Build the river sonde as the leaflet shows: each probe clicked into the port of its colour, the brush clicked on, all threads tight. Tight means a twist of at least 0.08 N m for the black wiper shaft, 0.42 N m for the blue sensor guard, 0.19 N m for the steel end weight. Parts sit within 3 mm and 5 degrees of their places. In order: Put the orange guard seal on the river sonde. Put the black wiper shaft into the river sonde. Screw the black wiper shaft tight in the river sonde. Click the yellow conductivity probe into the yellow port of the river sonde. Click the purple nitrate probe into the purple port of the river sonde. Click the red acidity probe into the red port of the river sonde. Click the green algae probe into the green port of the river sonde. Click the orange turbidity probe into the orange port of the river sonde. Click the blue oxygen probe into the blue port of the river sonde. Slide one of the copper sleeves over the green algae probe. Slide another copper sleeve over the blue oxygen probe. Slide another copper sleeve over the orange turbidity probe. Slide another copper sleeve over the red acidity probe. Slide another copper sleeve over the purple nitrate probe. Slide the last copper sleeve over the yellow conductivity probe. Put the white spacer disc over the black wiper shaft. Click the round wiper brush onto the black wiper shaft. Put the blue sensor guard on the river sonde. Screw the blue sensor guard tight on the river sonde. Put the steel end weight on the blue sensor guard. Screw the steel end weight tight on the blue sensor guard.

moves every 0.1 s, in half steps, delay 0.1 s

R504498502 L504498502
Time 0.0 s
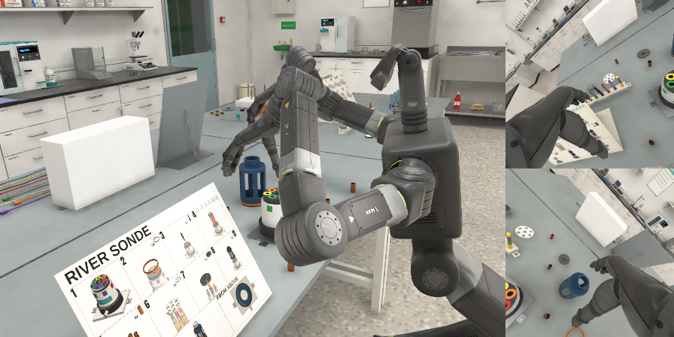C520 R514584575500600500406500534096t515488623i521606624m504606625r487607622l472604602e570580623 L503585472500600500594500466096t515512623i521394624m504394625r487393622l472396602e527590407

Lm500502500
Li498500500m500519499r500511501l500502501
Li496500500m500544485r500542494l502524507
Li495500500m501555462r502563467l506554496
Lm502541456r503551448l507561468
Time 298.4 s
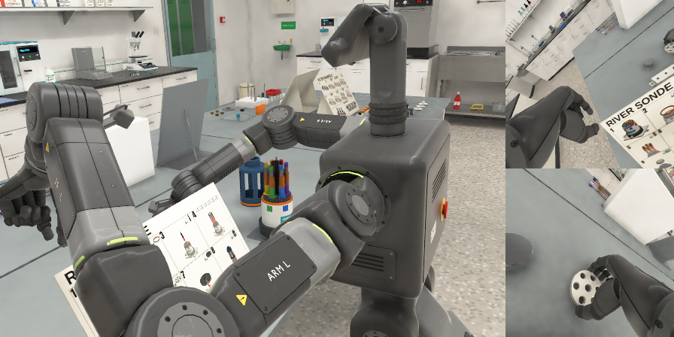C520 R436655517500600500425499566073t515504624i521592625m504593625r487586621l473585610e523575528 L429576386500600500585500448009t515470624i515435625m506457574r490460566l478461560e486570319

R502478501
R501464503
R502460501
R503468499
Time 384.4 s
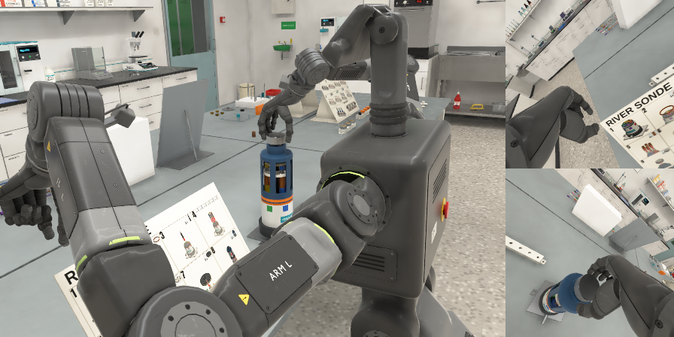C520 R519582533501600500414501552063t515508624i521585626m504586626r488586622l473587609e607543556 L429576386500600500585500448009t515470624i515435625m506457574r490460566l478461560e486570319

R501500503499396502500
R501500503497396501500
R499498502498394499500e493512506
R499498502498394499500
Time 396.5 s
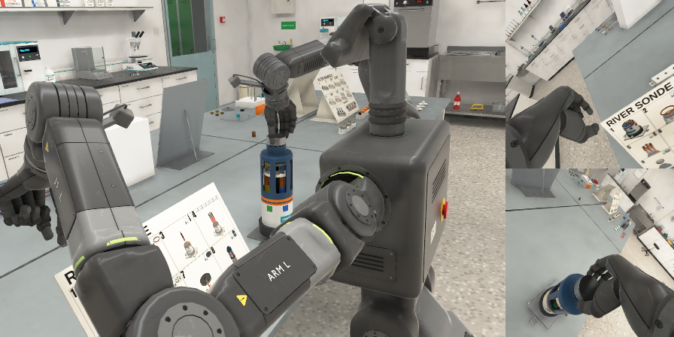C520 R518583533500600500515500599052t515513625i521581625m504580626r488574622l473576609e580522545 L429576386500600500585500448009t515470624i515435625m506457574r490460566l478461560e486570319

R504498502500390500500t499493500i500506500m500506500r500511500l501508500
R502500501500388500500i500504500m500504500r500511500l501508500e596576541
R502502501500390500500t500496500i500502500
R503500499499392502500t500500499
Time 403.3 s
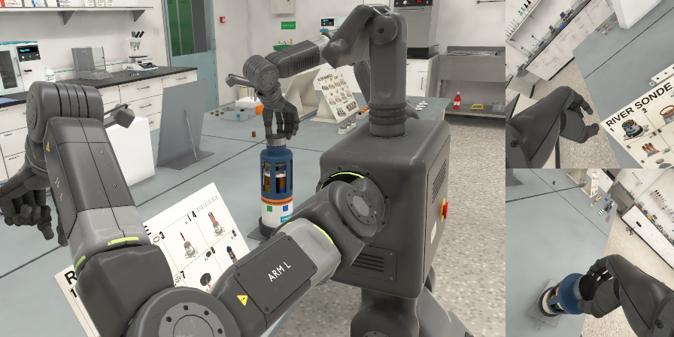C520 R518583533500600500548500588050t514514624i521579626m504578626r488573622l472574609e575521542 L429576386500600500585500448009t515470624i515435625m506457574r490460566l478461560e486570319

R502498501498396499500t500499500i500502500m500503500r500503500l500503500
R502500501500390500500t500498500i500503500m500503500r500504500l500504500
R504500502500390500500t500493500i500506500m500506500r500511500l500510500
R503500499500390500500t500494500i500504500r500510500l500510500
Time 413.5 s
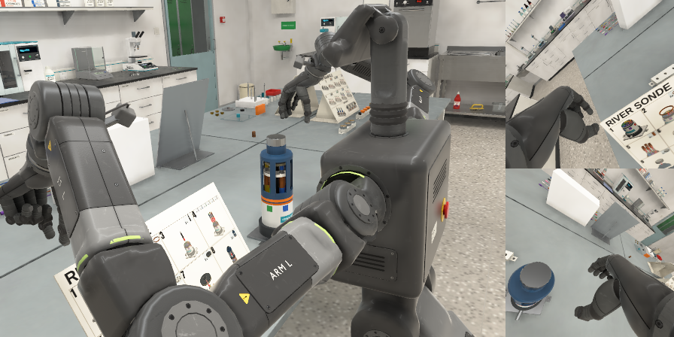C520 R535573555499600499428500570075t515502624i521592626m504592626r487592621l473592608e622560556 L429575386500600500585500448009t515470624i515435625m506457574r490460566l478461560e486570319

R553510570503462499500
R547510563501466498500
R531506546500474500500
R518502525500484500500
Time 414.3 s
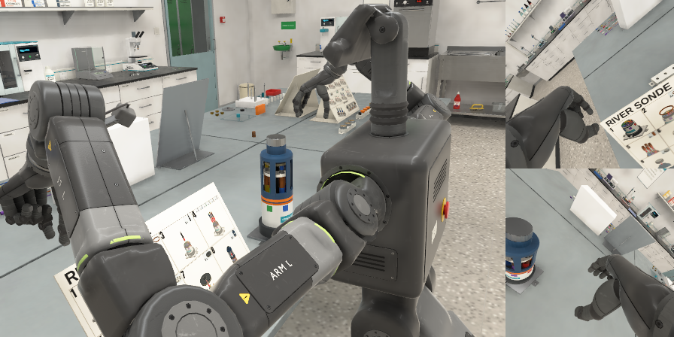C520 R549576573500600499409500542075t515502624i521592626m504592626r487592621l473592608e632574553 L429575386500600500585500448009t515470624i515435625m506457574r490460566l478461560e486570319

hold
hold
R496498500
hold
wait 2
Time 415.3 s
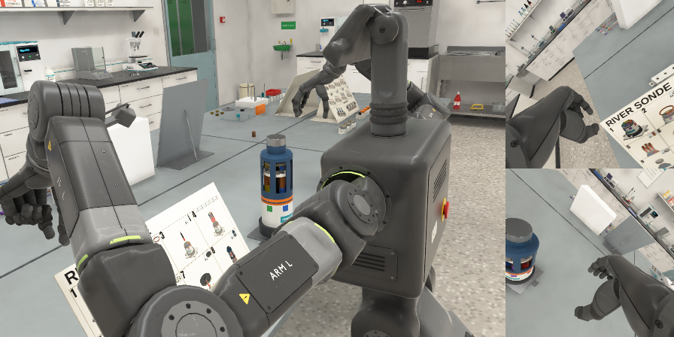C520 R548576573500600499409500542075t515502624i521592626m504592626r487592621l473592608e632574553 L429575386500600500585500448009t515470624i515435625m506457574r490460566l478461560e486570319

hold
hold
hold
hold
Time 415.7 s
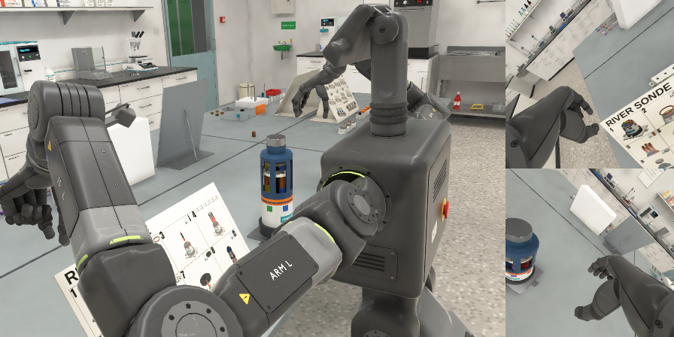C520 R548576573500600499409500542075t515502624i521592626m504592626r487592621l473592608e632574553 L429575386500600500585500448009t515470624i515435625m506457574r490460566l478461560e486570319

done
